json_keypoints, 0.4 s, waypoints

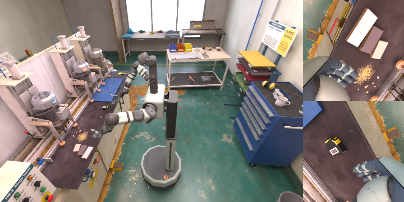R 579 -237 1041, 98 18 0, 0 1 -100, 81, tips 13 -11 103, 17 89 104, 3 89 105, -11 90 102. L 574 257 1035, 99 -17 0, 0 -1 100, 49, tips 12 -8 104, 18 -70 105, 4 -71 105, -10 -71 102. Base. Camera -107 1049 2047, 14 -78 -61, -99 -14 -4
{"right": {"points": [460.9, -258.7, 1040.7, 578.8, -236.9, 1091.2, 578.8, -236.3, 990.6], "thumb": [12.7, -10.8, 102.9], "index": [17.5, 89.1, 104.2], "middle": [3.5, 89.3, 105.1], "ring": [-10.8, 90.1, 102.0]}, "left": {"points": [456.0, 276.7, 1034.7, 574.3, 256.4, 1069.4, 574.5, 257.2, 999.9], "thumb": [12.4, -8.3, 104.4], "index": [17.5, -70.0, 105.0], "middle": [3.7, -70.6, 105.4], "ring": [-10.3, -71.1, 102.0]}, "base": [0.0, 0.0, 0.000]}

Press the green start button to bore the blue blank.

{"right": {"points": [457.9, -263.4, 1041.6, 575.7, -241.7, 1092.4, 576.0, -240.7, 991.8]}, "left": {"points": [453.1, 272.1, 1037.8, 571.3, 251.8, 1072.7, 571.6, 252.8, 1003.3]}, "base": [2.0, 79.8, -0.004]}
